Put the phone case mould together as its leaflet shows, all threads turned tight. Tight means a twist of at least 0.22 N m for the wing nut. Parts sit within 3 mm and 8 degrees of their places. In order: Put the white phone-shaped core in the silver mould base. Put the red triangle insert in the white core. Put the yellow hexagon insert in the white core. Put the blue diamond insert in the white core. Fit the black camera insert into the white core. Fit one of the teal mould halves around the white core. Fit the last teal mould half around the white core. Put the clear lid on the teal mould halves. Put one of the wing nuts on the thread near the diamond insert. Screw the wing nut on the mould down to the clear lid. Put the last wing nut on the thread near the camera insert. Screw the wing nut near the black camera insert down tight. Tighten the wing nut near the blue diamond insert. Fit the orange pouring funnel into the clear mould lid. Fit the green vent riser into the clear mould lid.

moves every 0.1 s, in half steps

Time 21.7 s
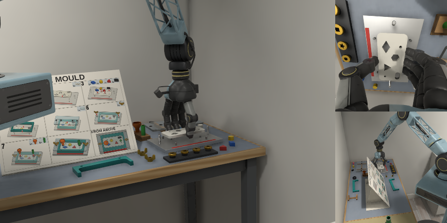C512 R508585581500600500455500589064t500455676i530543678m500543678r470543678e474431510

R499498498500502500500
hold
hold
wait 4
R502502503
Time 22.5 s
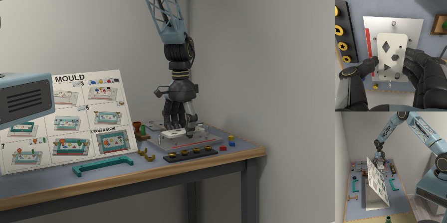C512 R508585581500600500456500590064t500455676i530543678m500543678r470543678e474431510

R505506504500498500500
R506512506
R506516506
R503516505
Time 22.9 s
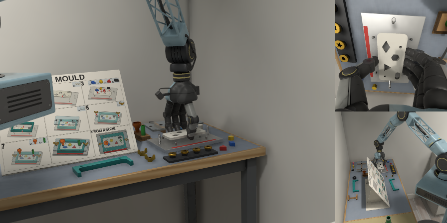C512 R509587582500600500455500589064t500455676i530543678m500543678r470543678e474434511

R501514502
R499510498
R499506498
hold
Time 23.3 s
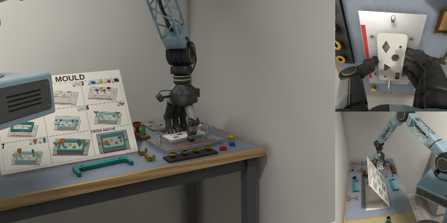C512 R509589583500600501455499589064t500455676i530543678m500543678r470543678e475435511

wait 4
Rt500509499i500495500m500495500r500495500
Rt500500501i500499500m500499500r500499500
Rt500499500i500501500m500501500r500501500
hold
